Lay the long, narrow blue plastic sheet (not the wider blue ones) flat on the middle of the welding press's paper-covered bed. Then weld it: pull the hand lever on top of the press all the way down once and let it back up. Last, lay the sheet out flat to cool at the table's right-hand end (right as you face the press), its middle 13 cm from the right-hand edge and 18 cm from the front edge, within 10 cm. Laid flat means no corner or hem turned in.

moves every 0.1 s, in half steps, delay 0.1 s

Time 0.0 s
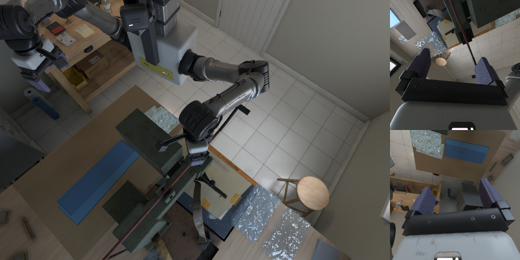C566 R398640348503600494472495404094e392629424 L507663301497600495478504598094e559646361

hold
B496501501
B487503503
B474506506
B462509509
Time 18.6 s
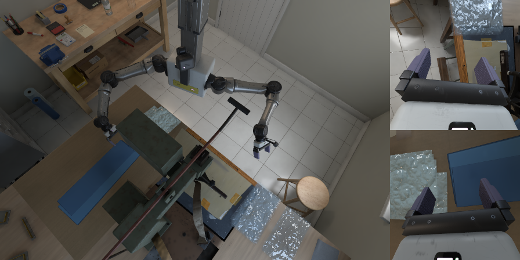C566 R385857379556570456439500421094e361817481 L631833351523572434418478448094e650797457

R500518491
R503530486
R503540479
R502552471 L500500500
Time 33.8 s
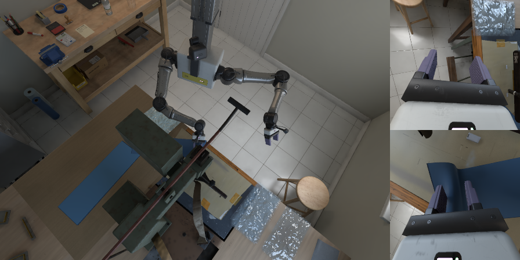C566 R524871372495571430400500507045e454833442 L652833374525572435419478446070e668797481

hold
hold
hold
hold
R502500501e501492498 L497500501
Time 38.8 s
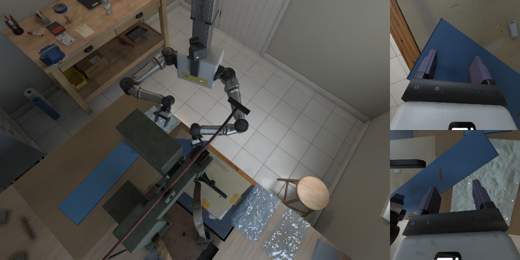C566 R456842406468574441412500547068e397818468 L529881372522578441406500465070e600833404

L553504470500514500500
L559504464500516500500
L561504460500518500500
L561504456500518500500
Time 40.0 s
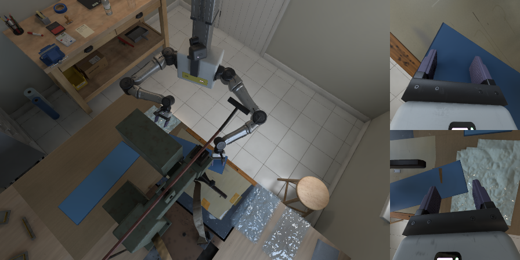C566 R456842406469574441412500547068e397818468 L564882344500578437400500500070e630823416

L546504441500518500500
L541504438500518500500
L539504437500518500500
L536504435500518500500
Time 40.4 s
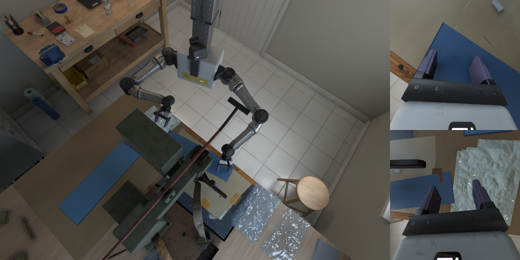C566 R456842406469574441412500547068e397818468 L574882331492578438401500513070e631822417

L532504433500516500500
L531504432500514500500
L528504433499514502500
L524504436499510502500
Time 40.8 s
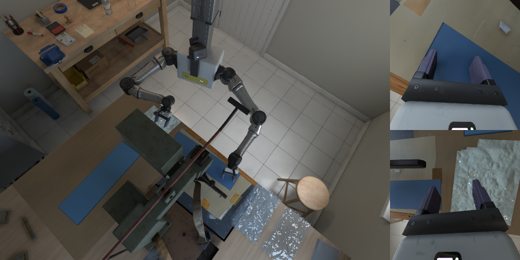C566 R456842406468574441412500547068e397817468 L581882316485578439403500525070e626822413

L520504443498506499500
L514502458
L510500474500502500500
L506490489
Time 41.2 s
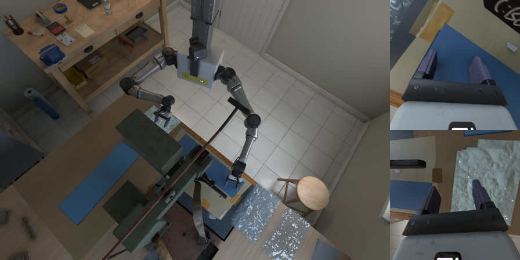C566 R456842406468574441412500547068e397817468 L586882304481578440405500530070e617825408

L504476502
L504458514497500501500
L503446524496500503500
L501434535495500502500
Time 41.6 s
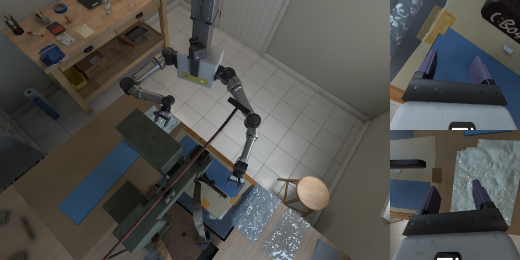C566 R456842406469574441412500547068e397817468 L587877304481577439405500531070e619822409

L500426541492500502500
L500428541491500504500
L499436538492500502500
L498452529495500502500e532476525
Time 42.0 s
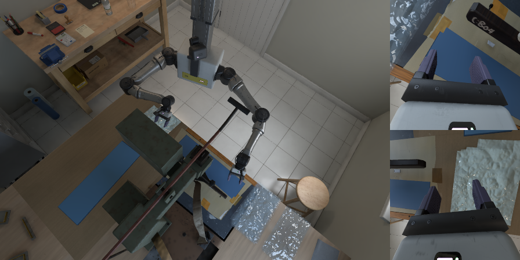C566 R456842406469574441412500547068e397817468 L588860314479573434405500530070e634814417

L497470519496500503500
L498486508
hold
hold
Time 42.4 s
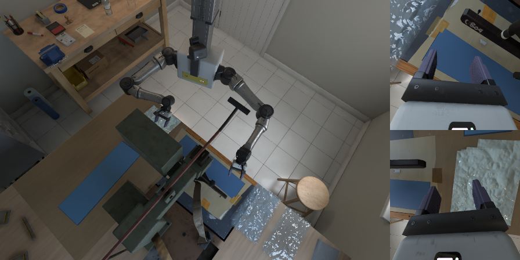C566 R456842406469574441412500547068e397817468 L587854317479571433405500530070e637812419

hold
L501492507
L504480518
L509464533497502501500
L510452544
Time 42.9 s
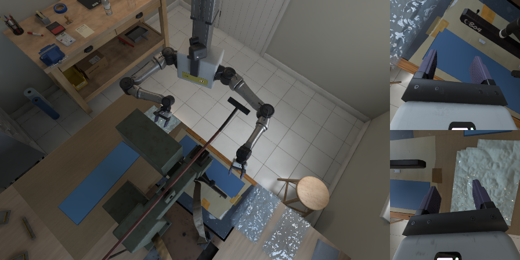C566 R456842406469574441412500547068e397817468 L587852319479571433405500530070e638811421

L514440558497502501500
L513428567
L514424570497502501500
L514424570
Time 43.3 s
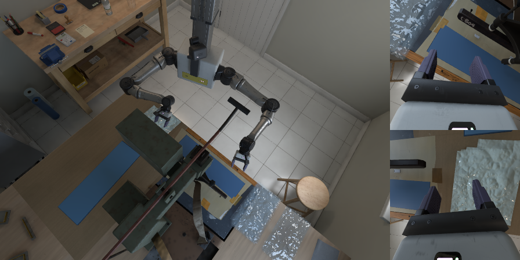C566 R456842406469574441412500547068e397817468 L590839331477569431405500531070e647808430

L516424570499502502500
L514424570497502501500
L515426568497502501500
L514424570499502502500
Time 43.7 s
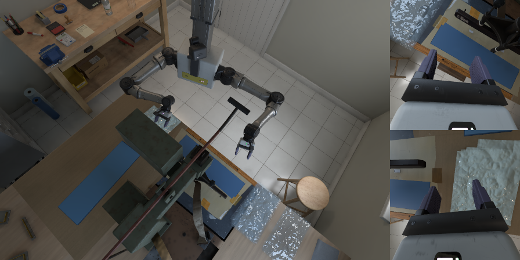C566 R456842406469574441412500547068e397817468 L594822347476567430405500532070e656805442

L516422570499502502500
L514424570497502501500
L513426567498502504500
L513426564500500504500
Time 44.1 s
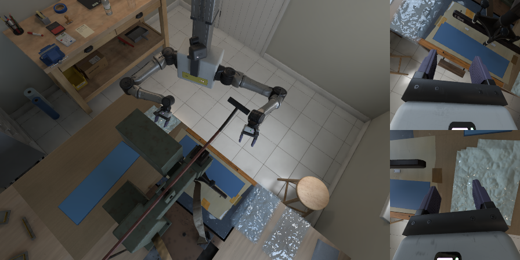C566 R456842406469574441412500547068e397817468 L597805362475566429406500533070e661803451

L507430554502498508500
L501434544505494512500
L494440531508490518500
L488444521512488523500
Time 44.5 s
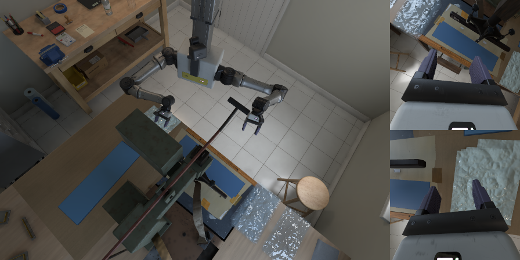C566 R456842406469574441412500547068e397817468 L599790374473565429405494531070e662802455

L485446515513486526500
L483448514513484526500
L483450514515484527500
L483450514514484528500
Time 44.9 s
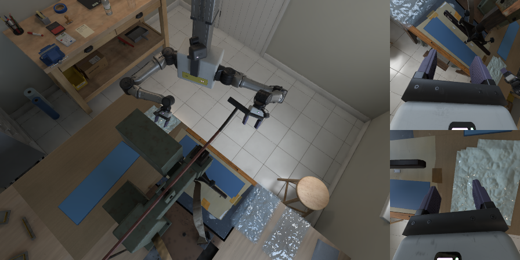C566 R456842406468574441412500547068e397817468 L596778379468566432405474519070e660800450

L484448512512484527500
L484448512513484526500e483476477
L484448512513484526500
L483448514513484526500
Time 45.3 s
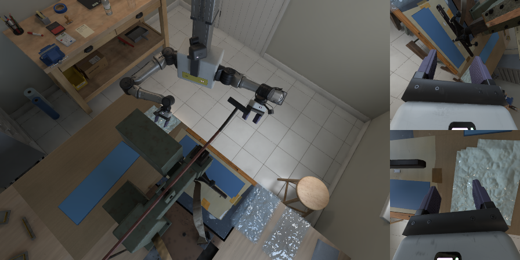C566 R456842406468574441412500547068e397817468 L592767381463566435412454504070e656796444

L482450513515484527500
L484448512514484528500
L484448512512484527500
L483448514513484526500
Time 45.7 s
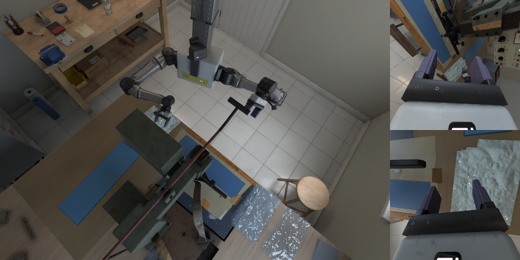C566 R456842406468574441412500547068e397818468 L589755384457564436423437488070e652790438

L484448512513484526500
L484448512513484526500
L484448512513486526500
L483448511512486527500
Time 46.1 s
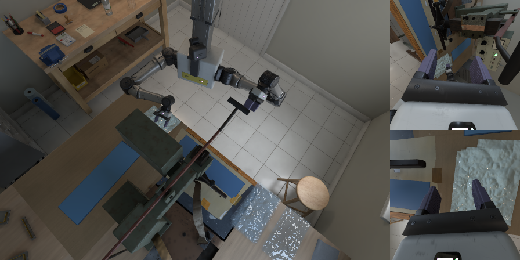C566 R456842406468574441412500547068e397818468 L585744387453562437440425472070e647784434

L480446507512486525500
L475442500510488519500
R500500500 L466436491507490516500
L461434480506494510500e452444480
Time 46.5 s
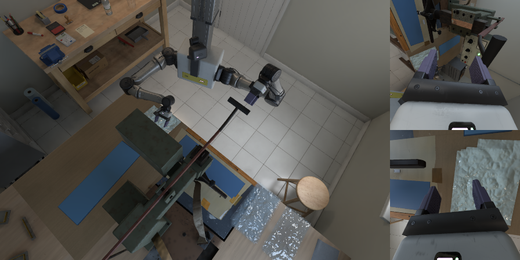C566 R456842406468574441412500547068e397818468 L581731388448558438458419459070e641777430

L458444472
L457456470499498502500
L463476468
L467496468
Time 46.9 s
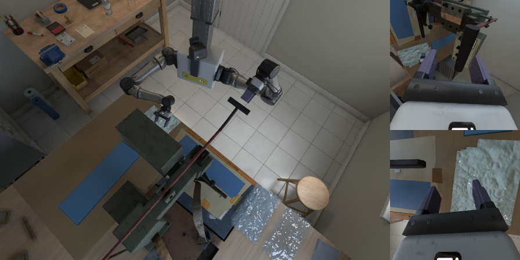C566 R456842406468574441412500547068e397817468 L572719383447558438463418456070e630766425

L473512471
L475520475
L480522478
L484520480
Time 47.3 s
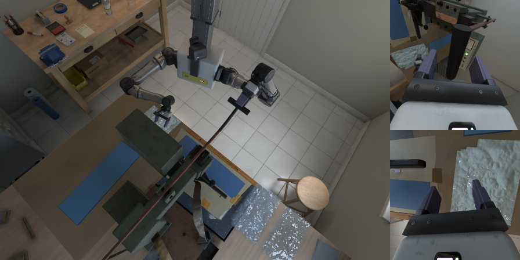C566 R456842406468574441412500547068e397817468 L565720377447557437463418456070e626765422

L490512485
L493508492
L497504496
hold
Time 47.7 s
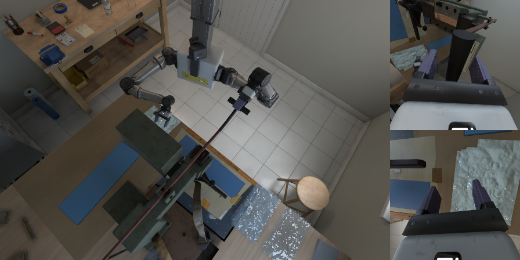C566 R456842406469574441412500547068e397817468 L563723373447557437463418456070e625767421

L500500500500500500460
L500500500500500500460
L500500500500500500460
hold
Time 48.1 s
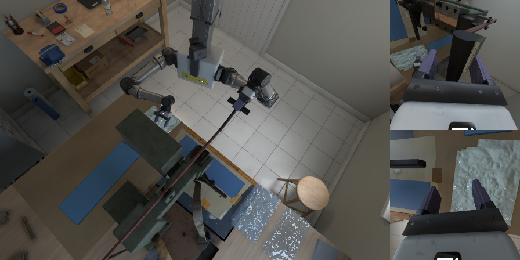C566 R456842406469574441412500547068e397817468 L563724373447557437463418456064e625767421

L500500500500500500460
L500500500500500500460
L500500500500500500460
L500500500500500500467
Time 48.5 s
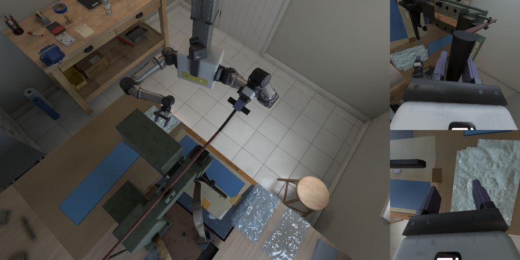C566 R456842406469574441412500547068e397817468 L563724373447557437463418456029e625767421

hold
hold
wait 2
L502508501
L502514501499500502500
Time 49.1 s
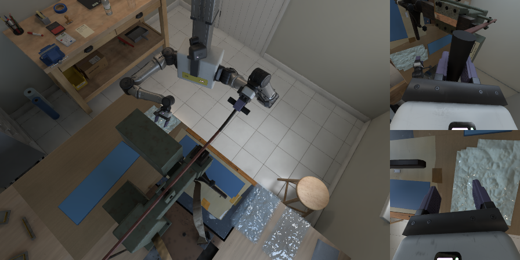C566 R456842406469574441412500547068e397817468 L562723373447557437463418456027e625767421

L503530504495500504500
L503546504494500506500
L504562505494500506500
L504568505494500506500
